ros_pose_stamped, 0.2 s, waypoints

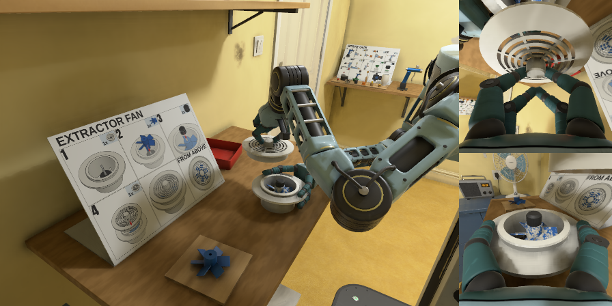R 404 224 43, 38 92 -11, 92 -39 1, 112, tips 20 -69 129, 19 70 129, -19 70 130, -19 -70 129. L 482 186 177, 37 -41 -83, 73 68 -1, 22, tips 19 20 130, 19 -19 131, -19 -4 131, -19 5 131. Base. Camera 163 936 520, 45 -77 -45, -85 -52 2
right_pose: {position: {x: 0.4037, y: 0.2236, z: 0.0432}, orientation: {x: -0.618, y: -0.415, z: -0.557, w: 0.367}}
right_gripper: {position: 0.1117}
right_thumb: {thumb_x: 0.0200, thumb_y: -0.0687, thumb_z: 0.1295}
right_index: {index_x: 0.0186, index_y: 0.0698, index_z: 0.1291}
right_middle: {middle_x: -0.0186, middle_y: 0.0699, middle_z: 0.1297}
right_ring: {ring_x: -0.0186, ring_y: -0.0701, ring_z: 0.1293}
left_pose: {position: {x: 0.4822, y: 0.1864, z: 0.1773}, orientation: {x: 0.382, y: 0.878, z: -0.119, w: 0.263}}
left_gripper: {position: 0.0220}
left_thumb: {thumb_x: 0.0192, thumb_y: 0.0195, thumb_z: 0.1295}
left_index: {index_x: 0.0186, index_y: -0.0187, index_z: 0.1306}
left_middle: {middle_x: -0.0186, middle_y: -0.0036, middle_z: 0.1306}
left_ring: {ring_x: -0.0186, ring_y: 0.0053, ring_z: 0.1306}
base: {forward: 0.0000, left: 0.0000, turn_left: 0.000}

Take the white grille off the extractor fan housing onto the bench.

right_pose: {position: {x: 0.4047, y: 0.2232, z: 0.0385}, orientation: {x: -0.621, y: -0.415, z: -0.555, w: 0.367}}
right_thumb: {thumb_x: 0.0185, thumb_y: -0.0677, thumb_z: 0.1299}
right_index: {index_x: 0.0186, index_y: 0.0705, index_z: 0.1287}
right_middle: {middle_x: -0.0186, middle_y: 0.0704, middle_z: 0.1295}
right_ring: {ring_x: -0.0186, ring_y: -0.0700, ring_z: 0.1294}
left_pose: {position: {x: 0.5227, y: 0.1287, z: 0.1639}, orientation: {x: 0.369, y: 0.883, z: -0.112, w: 0.269}}
left_gripper: {position: 0.0071}
left_thumb: {thumb_x: 0.0183, thumb_y: -0.0117, thumb_z: 0.1117}
left_index: {index_x: 0.0186, index_y: 0.0282, index_z: 0.0936}
left_middle: {middle_x: -0.0186, middle_y: 0.0394, middle_z: 0.0872}
left_ring: {ring_x: -0.0186, ring_y: -0.0378, ring_z: 0.0881}
base: {forward: 0.0000, left: 0.0001, turn_left: 0.000}
